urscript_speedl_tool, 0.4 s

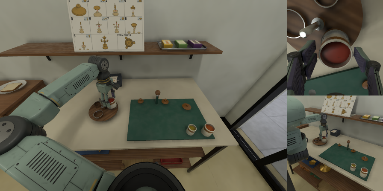R -212 460 454, 0 100 0, 30 0 95, 70. Base. Camera 553, 0 68 73, 100 0 0

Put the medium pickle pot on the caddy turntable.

speedl(in_tool([-0.143, 0.000, -0.057, 0.02, -0.01, 0.06]), a=5)
rq_move(113)
set_base([0.000, 0.000, 0.000])
